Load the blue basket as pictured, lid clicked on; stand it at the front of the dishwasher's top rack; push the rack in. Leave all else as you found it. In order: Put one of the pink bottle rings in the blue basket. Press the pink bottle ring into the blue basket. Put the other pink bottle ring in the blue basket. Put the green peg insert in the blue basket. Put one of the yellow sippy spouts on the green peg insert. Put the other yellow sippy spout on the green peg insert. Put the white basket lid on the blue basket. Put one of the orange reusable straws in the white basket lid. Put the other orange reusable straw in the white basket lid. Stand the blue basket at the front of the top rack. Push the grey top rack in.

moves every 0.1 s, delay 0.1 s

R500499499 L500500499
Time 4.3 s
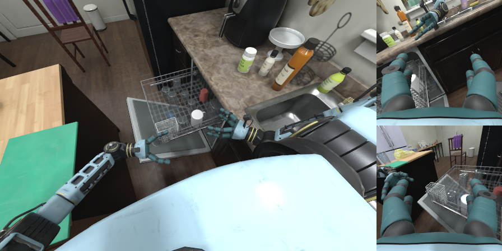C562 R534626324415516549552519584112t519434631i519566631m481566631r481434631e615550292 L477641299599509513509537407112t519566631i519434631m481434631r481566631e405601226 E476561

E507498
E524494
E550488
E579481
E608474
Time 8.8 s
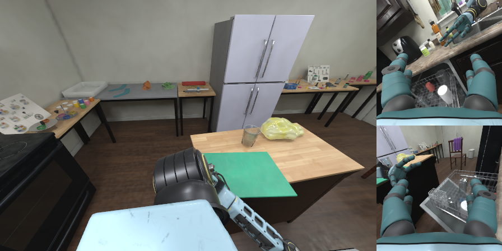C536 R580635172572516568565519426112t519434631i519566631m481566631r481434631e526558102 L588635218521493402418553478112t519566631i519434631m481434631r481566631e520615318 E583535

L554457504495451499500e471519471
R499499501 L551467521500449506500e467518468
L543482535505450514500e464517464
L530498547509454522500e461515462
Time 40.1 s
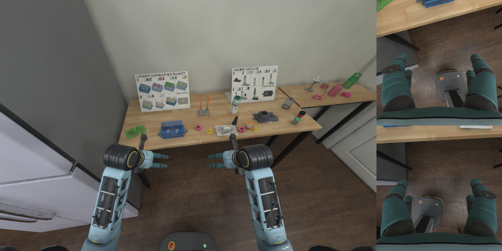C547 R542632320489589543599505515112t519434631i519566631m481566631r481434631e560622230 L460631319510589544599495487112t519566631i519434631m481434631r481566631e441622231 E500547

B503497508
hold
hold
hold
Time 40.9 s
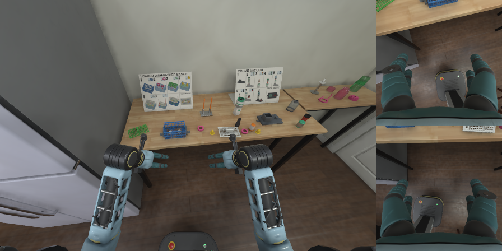C547 R542632320489589544599505515112t519434631i519566631m481566631r481434631e561622232 L461632320510589544599495487112t519566631i519434631m481434631r481566631e442622232 E500547

B517492508
B526488513
B534484517
B541481520
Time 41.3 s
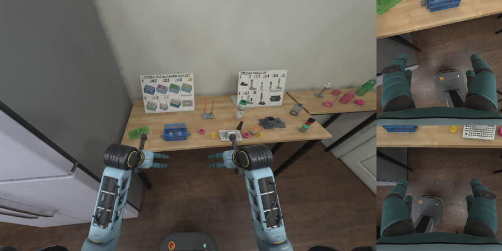C547 R542631321489589544599505515112t519434631i519566631m481566631r481434631e561622231 L461631320511589544599495487112t519566631i519434631m481434631r481566631e441622232 E500547

B548478523
B554476526
B559474529
B562472530
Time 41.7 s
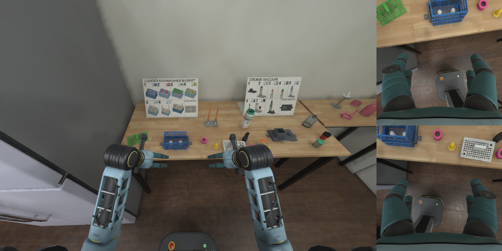C547 R542632321489589544599505515112t519434631i519566631m481566631r481434631e560622229 L461631320511589544599495487112t519566631i519434631m481434631r481566631e440622230 E500547

B563471531
B563472531
B563472530
B561473529
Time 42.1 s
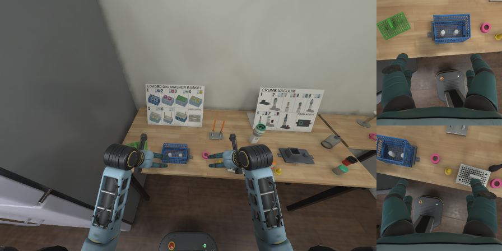C547 R542632320488589543599505515112t519434631i519566631m481566631r481434631e559622228 L460632320510589544599495487112t519566631i519434631m481434631r481566631e440622229 E500547

B557474528
B552477526
B546479523
B539482519
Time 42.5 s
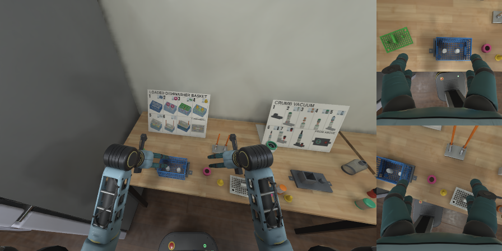C548 R542632320488589543599506515112t519434631i519566631m481566631r481434631e559622228 L460632319510589544599495487112t519566631i519434631m481434631r481566631e440622229 E500547

B531485515
B523489511
B514493507
hold
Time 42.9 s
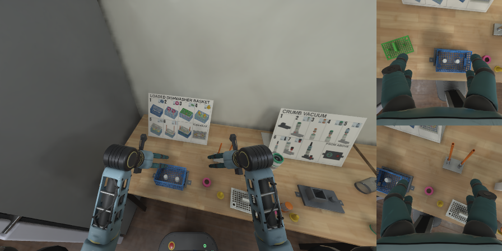C548 R542632320488589543599505515112t519434631i519566631m481566631r481434631e560621230 L460631319510589544599495487112t519566631i519434631m481434631r481566631e441622229 E500547

hold
B500500500
Le487499505
Le466497510
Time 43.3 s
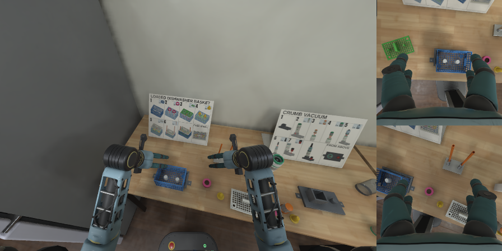C547 R542631321489589544599505515112t519434631i519566631m481566631r481434631e561622232 L461631320511589544599495487112t519566631i519434631m481434631r481566631e442622232 E500547

Le448493515
Le439488518
Le438482520
Le440477522
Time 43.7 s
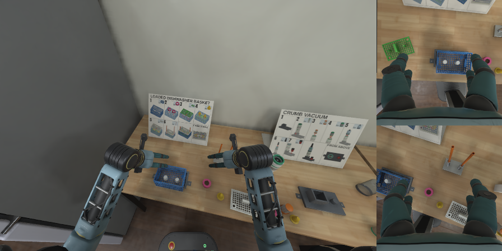C547 R542632320489589544599505515112t519434631i519566631m481566631r481434631e561622232 L461631320510589544599496487112t519566631i519434631m481434631r481566631e427620235 E500547

Le444472524
Rt500501500i500499500m500499500r500501500 Lt500499500i500501500m500501500r500499500e448468525
R512501492498495499500t500512500i500488500m500488500r500512500 L513505497497501500500t500488500i500512500m500512500r500488500e467474531
R529503479495488498500 L532512494493501501500e500492534
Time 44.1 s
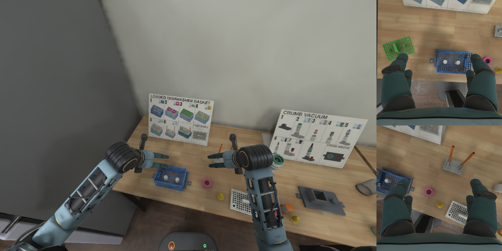C547 R542632320489589544599505515112t519435631i519565631m481565631r481435631e561622232 L461631320510589544599496487112t519565631i519435631m481435631r481565631e408611243 E500547

R545504467492482496500t500511500i500489500m500489500r500511500 L550518492489501502500t500489500i500511500m500511500r500489500e530508535
R554505461491479496500t500511499i500490499m500490499r500510499 L562520491488502503500t500489499i500510499m500510499r500489499e549515533
R557506460490478495500t500511500i500489500m500489500r500511500 L565521491488502503500t500489500i500511500m500511500r500489500e555515529
R556508460490478495500t500511500i500489500m500489500r500511500e544487476 L564522490488502503500t500489500i500511500m500511500r500489500e556511525
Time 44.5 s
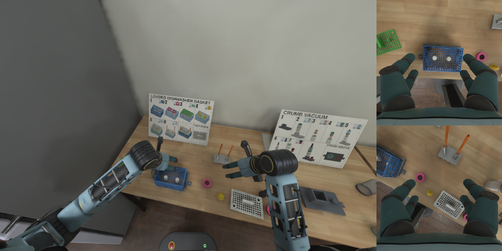C547 R556633310485593533594503534084t519450631i519551631m481551631r481449631e570621227 L477638318508594533599497486085t519550631i519449631m481449631r481551631e413611254 E500547

R554510460490478494500t500512500i500488500m500488500r500512500e557478472 L562524490488502503500t500488500i500512500m500512500r500488500
R553511460491478493500t500510500i500489500m500489500r500511500e567466467 L560525491488502503500t500490500i500511500m500511500r500488500
R553512461492478492500t500505500i500496500m500496500r500504500e560461465 L560527491488502503500t500495500i500504500m500504500r500496500
R553514461492478492500t500503500i500495500m500495500r500505500e543464466 L559528491488502502500t500497500i500505500m500505500r500495500
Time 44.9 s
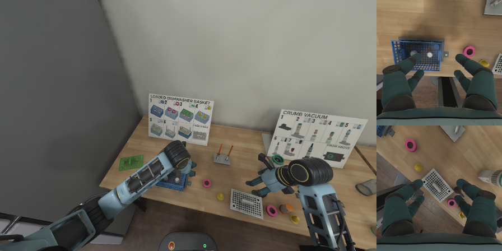C547 R575637297485597519582502557058t519464631i519538631m481538631r481462631e587614217 L498647315504598519599499485059t519536631i519461631m481461631r481538631e432614263 E500547

R549519463492477492500t500504499i500495499m500495499r500505499 L558530491488502502500t500496499i500505499m500505499r500495499
R545526466492476491500t500512498i500483497m500483497r500517497 L557531491488502502500t500489498i500517497m500517497r500483497
R534538473493475490500t500505499i500493499m500493499r500507499 L546529493490501502500t500495499i500507499m500507499r500493499
R521551483494476490500t500497500i500502500m500502500r500498500 L530527495t500503501i500498501m500498501r500502501e530490506
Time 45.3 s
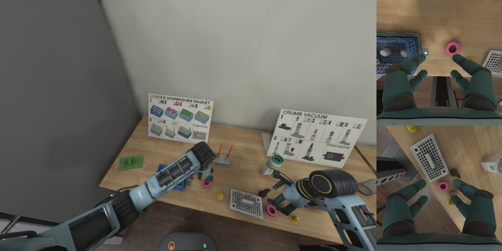C547 R592644285490599507564501577042t519471630i519529630m481529630r481471630e598603206 L517657312500600504598501483043t519529630i519470630m481470630r481529630e451612268 E500547

R509553491495480491500t500493501i500507501m500507501r500493501 L514522497i500493501m500493501e511494505
R502546496497485493500 L504515499i500494501m500494501e500497505
R499531498499491495500 L499508500r500503500e497498504
R498518499
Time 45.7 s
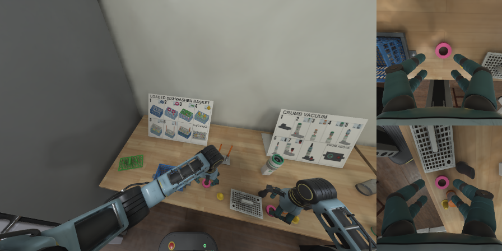C547 R596661282499600500545500590051t519466631i519534631m481534631r481466631e602599205 L523664311499600500598501482052t519534631i519466631m481466631r481533631e459609270 E500547

R499508499500499499500 L499501499
R499503499
hold
hold
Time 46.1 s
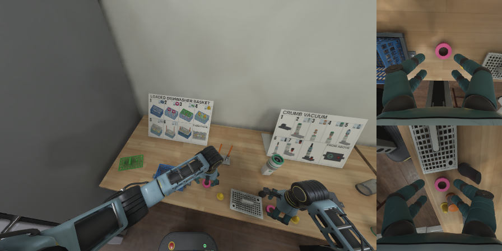C547 R596665282500600500543500590052t519466631i519534631m481534631r481466631e602600206 L523665311500600501598500482052t519535631i519466631m481466631r481534631e458609270 E500547

hold
L499499499
hold
R499499499
hold
R498499499
L499499499
hold
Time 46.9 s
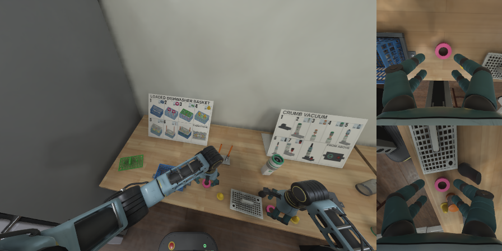C547 R595665282500600500543500590052t519466631i519534631m481534631r481466631e602600206 L523665311500600500598500482052t519535631i519466631m481466631r481534631e458609270 E500547

hold
hold
Le499498504
Le496495510
L499500500t500497500i500503500m500503500r500497500e494492514
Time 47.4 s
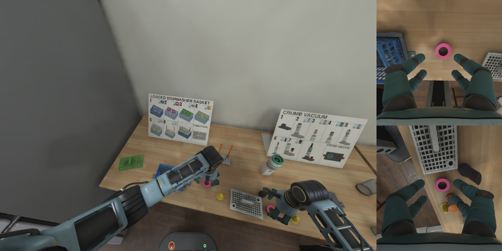C547 R595665282500600500543500590052t519466631i519534631m481534631r481466631e602600206 L523665311500600500598500482052t519535631i519466631m481466631r481534631e458609270 E500547

L501507501t500493499i500511499m500511499r500489499e498493511
L504516502499501499500t500497500i500503500m500503500r500497500
L506524502t500490498i500515497m500515497r500485497
L507526502t500501500i500497500m500497500r500503500e513495501
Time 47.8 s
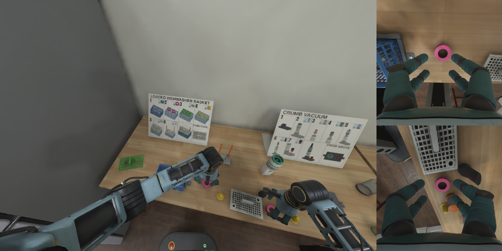C547 R595665282500600500543500590052t519466631i519534631m481534631r481466631e602600206 L524668312500600500598500482042t519530631i519472631m481472631r481528631e457607274 E500547

L505526501e513495501
L503525501e511494503
L501521500e508495503
L500516500e506495503
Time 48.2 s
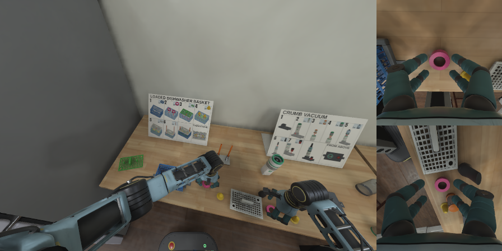C547 R595665282500600500543500590052t519466631i519534631m481534631r481466631e602600206 L526677313500600499598500481044t519530631i519470631m481470631r481530631e462605274 E500547

L499511500e504496503
L499506500e502497503
L499503499e501498503
hold
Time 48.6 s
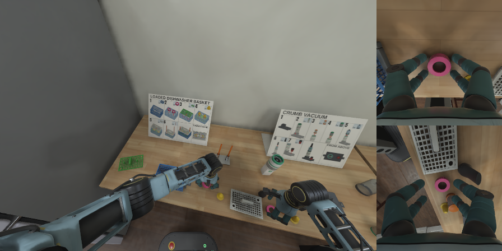C547 R595665282500600500543500590052t519466631i519534631m481534631r481466631e602600206 L526681313500600500598500481045t519531631i519469631m481469631r481531631e463604275 E500547

hold
hold
Lt500496500i500504500m500504500r500496500
Lt500488500i500512500m500512500r500488500
Lt500491500i500509500m500509500r500491500
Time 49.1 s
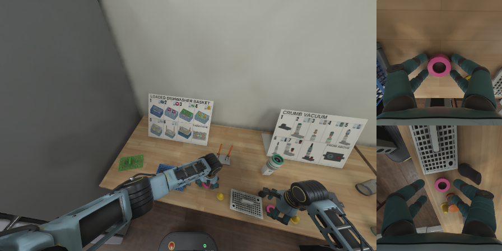C547 R595665282500600500543500590052t519466631i519534631m481534631r481466631e602600206 L526682313500600500598500481042t519529631i519470631m481470631r481530631e463603276 E500547

Lt500497499i500506499m500506499r500494499
Lt500494498i500511497m500512497r500489497
Lt500488496i500518494m500519494r500482494
Lm500518494r500482494
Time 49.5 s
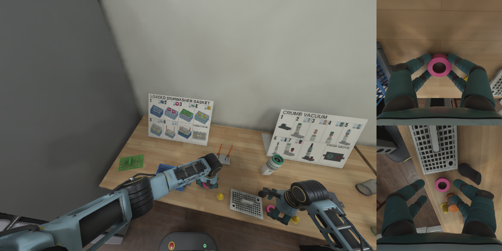C547 R595665282500600500543500590052t519466631i519534631m481534631r481466631e602600206 L526682313500600500598500481028t519522630i519478630m481479630r481522630e463603276 E500547

hold
L499498499i500517494
L499489499m500514495
L499477499
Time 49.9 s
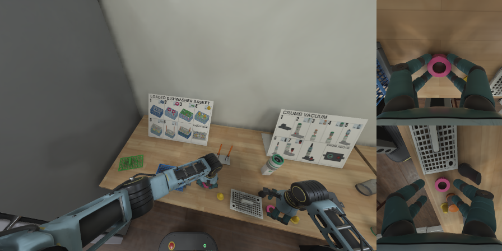C547 R595665282500600500543500590052t519466631i519534631m481534631r481466631e602600206 L526681313500600500598500481026t519521630i519479630m481480630r481520630e463603276 E500547

L499460499499500497500
L498448499498500493500
L488444500497500489500
L475448502497500486500e450505505
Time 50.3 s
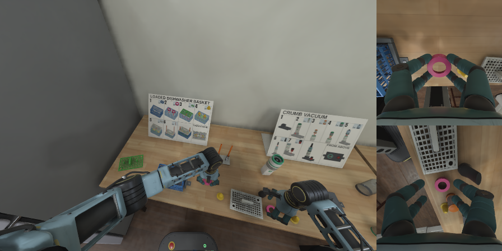C547 R595665282500600500543500590052t519466631i519534631m481534631r481466631e602600206 L526668313505600499598495481026t519521630i519479630m481481630r481520630e457604277 E500547

L458461503497501486500
L445476505497501486500
L437488506497501487500
L434495506496500488500
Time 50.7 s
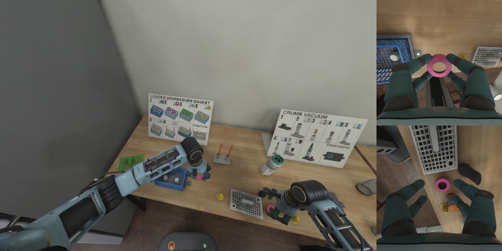C547 R595665282500600500543500590052t519466631i519534631m481534631r481466631e602600206 L513655314522598496596478481025t519521630i519479630m481480630r481520630e438606277 E500547

L433498506496500488500
L435501506497500488500e444493477
L446505505498500490500
L460509504498500493500
